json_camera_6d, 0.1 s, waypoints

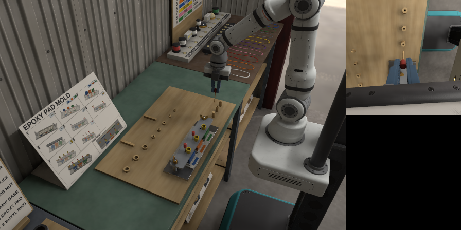R 195 -116 1439, 1 78 63, 95 19 -26, 12. Base. Camera 986, 0 -78 -63
{"arm": {"position": [0.195, -0.116, 1.439], "rotation": [0.321, -0.596, 0.736, 0.947, 0.195, -0.255], "gripper": 0.012}, "base": [0.000, 0.000, 0.000]}

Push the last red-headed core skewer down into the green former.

{"arm": {"position": [0.152, -0.061, 1.372], "rotation": [0.321, -0.590, 0.741, 0.947, 0.196, -0.254], "gripper": 0.009}, "base": [-0.001, 0.000, 0.000]}
